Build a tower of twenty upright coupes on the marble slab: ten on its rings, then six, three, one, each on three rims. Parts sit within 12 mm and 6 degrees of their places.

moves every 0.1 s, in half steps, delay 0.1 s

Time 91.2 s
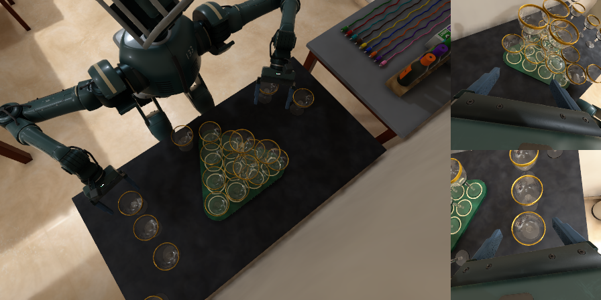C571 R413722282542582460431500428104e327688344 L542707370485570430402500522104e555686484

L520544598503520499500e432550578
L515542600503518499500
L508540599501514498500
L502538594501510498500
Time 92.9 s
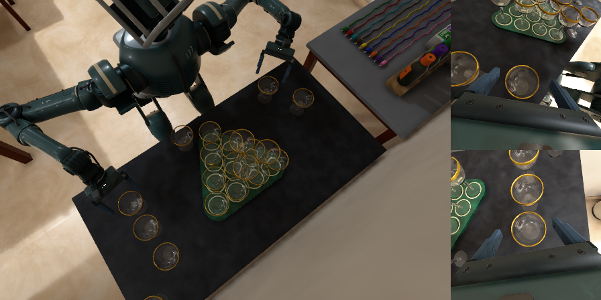C571 R414726281542582460431500428104e328688343 L546722408472570435408500540104e525702508

R505548494
R504542497e504504497
R503530499
R500518500
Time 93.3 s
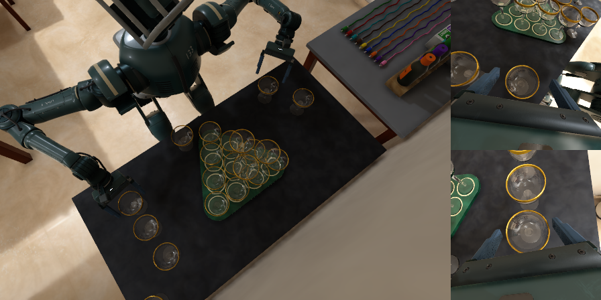C571 R415735280542582460431500428104e328688342 L546722408472571435408500540104e525703508

hold
hold
R500500500
R500500500500498500478
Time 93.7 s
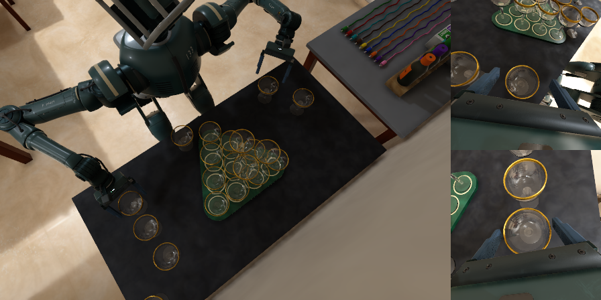C571 R415736280542582460431500428104e328688342 L546722408472570435408500540104e526703508

R500502500
hold
hold
hold
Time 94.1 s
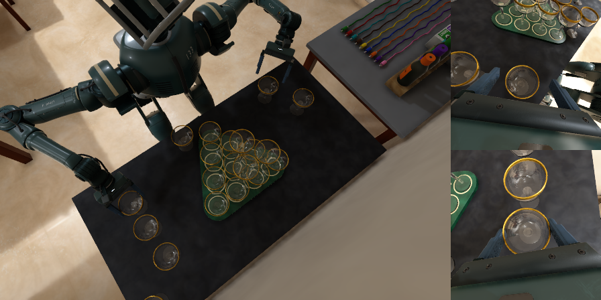C571 R415736280542582461432500427087e328688342 L546722408472570435408500540104e526703508

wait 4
R500498500
R500490500
R500478500
R502456501
R506430501
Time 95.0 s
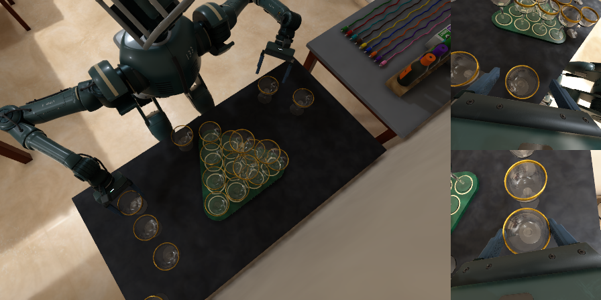C571 R415733280542582461432500427087e328688342 L546722408472571435408500540104e525703508

R512410503499498502500
R518400504499496502500
R529400509500494500500
R540406514501492498500
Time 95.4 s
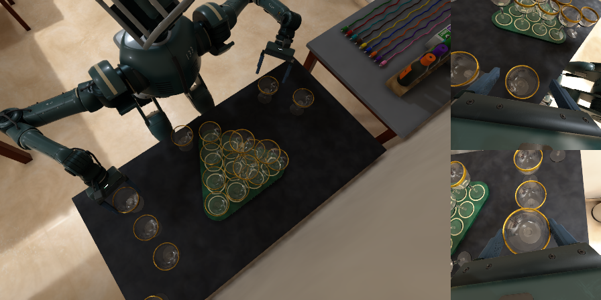C571 R419712282542582462434500425087e331688336 L545722408472571435408500540104e525703508

R556418522500488500500
R570434529500482500500
R585448536500480500500
R592456539498478499500e566476425
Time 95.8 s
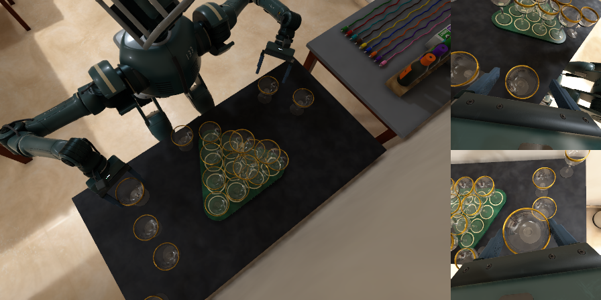C571 R430698287546582466441500419087e341685320 L546722408472571435408500540104e526703508

R598460542498476499500e572470428
R598462542501476498500e577466435
R598462542501476498500e586464439
R597460539500478500500e592460446
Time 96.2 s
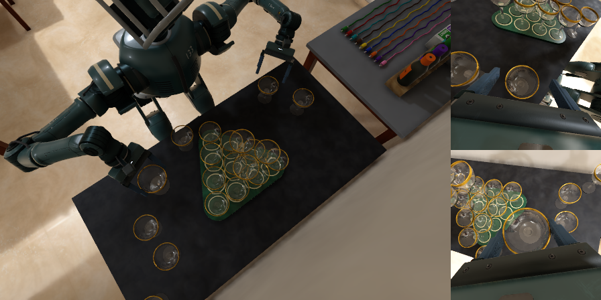C571 R450690296551582475456500410087e358678306 L545722408472571435408500540104e525702508

R596460541500476500500
R598460542501476498500
R596460541499478497500
R598460542498478499500
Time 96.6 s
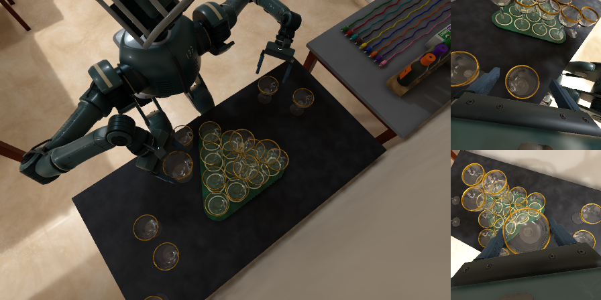C571 R470682305555582484472500404087e378670298 L546722408472571435408500540104e525702508

R596464541500476500500
R592470539501476498500
R579488535499480497500e572480498
R560516528498486499500
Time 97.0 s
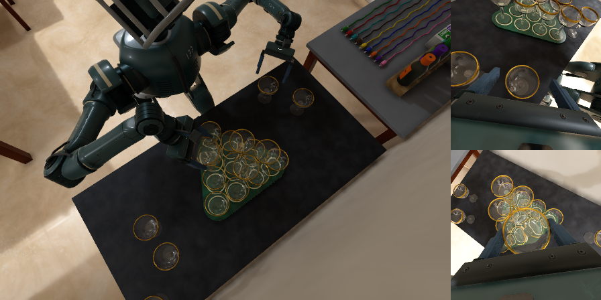C571 R490675314557582493488500401087e398665296 L546722408472571435408500540104e525702508

R538546518500490500500
R519570507
R505570503
R499548502
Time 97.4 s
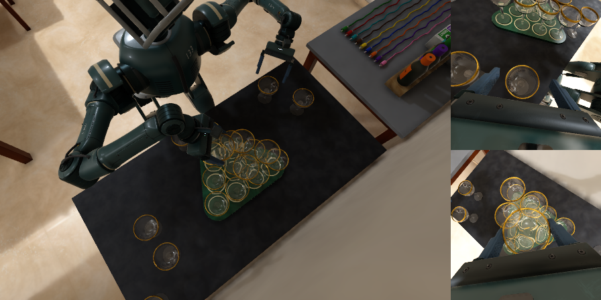C571 R497686317557582496494500400087e400670294 L546722408472571435408500540104e525702508

R499528502
R500514500
hold
R498502499
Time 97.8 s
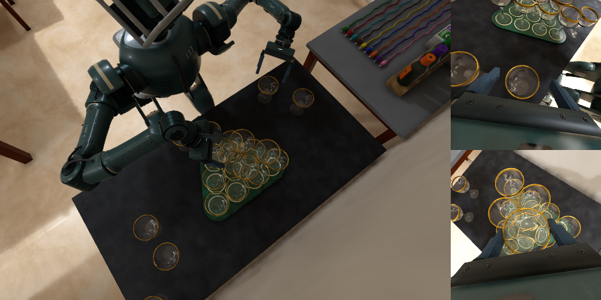C571 R497691317557582496494500400087e400672294 L546722408472570435408500540104e525702508

hold
hold
hold
R499508502 L498510495
R497520501501500498500 L496522489
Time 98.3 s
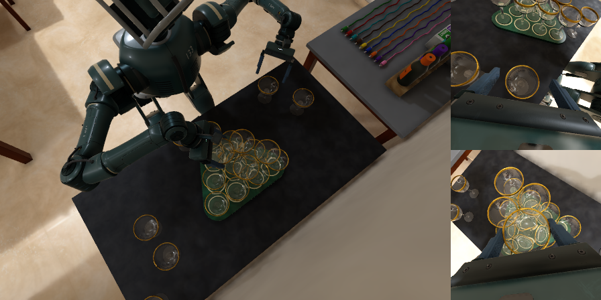C571 R497692317557582496494500400087e400672294 L546722408472570435408500540104e525702508

R497534501 L495538487
R497542501 L495546487
R497544501 L497548492
R497538501 L498540495e500502500
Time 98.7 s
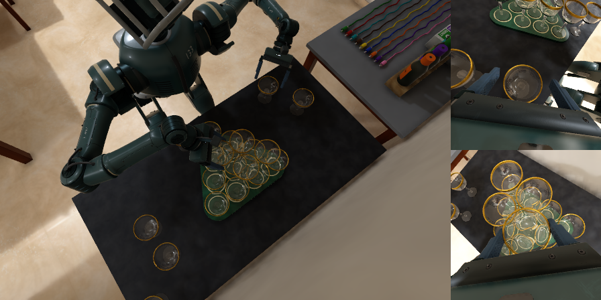C571 R497699317557582497494500400087e398676293 L545731405472570435408500540104e526701508

R498532499 L499528497e500502500
R499524502 L500516500502498501478e500502500
R502514501 L500508500
R500508500 L500504500500500500500
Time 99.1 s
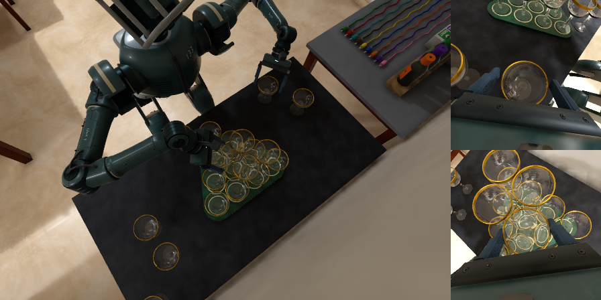C571 R497706317557582497494500400087e397679293 L545736405472571435408500539090e526701508

hold
R500502500500500500512
L500500500
L500498500
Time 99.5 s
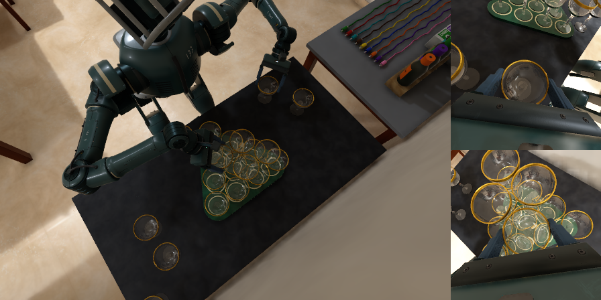C571 R497706317558582497494500400093e397680293 L545736405472571435408500539087e526701508

hold
L500496500
L500484500
R500496500 L498468499
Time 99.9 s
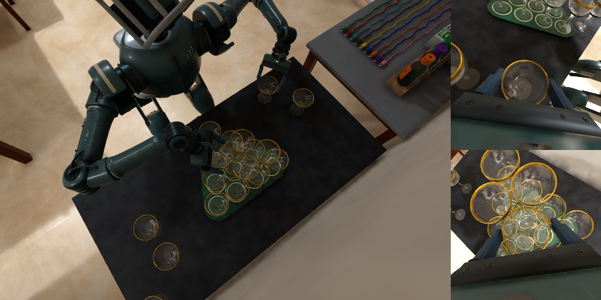C571 R497706317558582497494500400099e397680293 L545736405472571435408500539087e526701508

R500484500 L497446492
R498470499e499480502 L493426481e527498486
R494452495500502500500e498470504 L486416465500498500500e545492475
R488442488500506500500 L478416448e561480465
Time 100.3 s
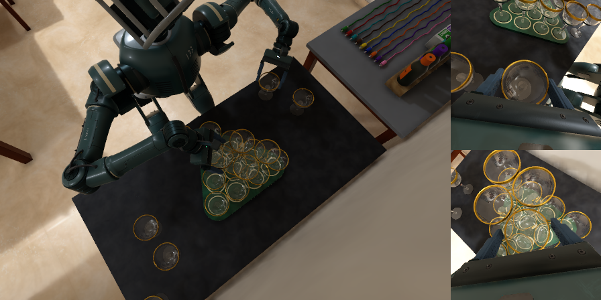C571 R497702317558582496494500400099e397676293 L544723402472571435408500539087e531700505

R472448476501512503500 L472420434500498500500e574468455
R454466461500520504505 L469422426497496501500
R434490447502528505500 L467424420
R423508437502534505500 L465426419
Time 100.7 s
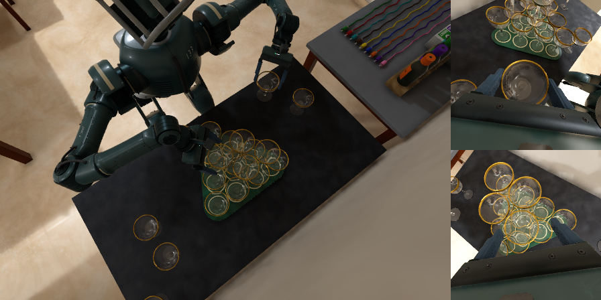C571 R490693311555583491483500401099e390673295 L538707388474571435407500537087e548692493

R419522433502536505500 L467426420500496500500
R419528433501536507500 L467424420
R419534433501536507500 L468426423497496501500
R419540433502536505500 L466428422497496501500e533430407
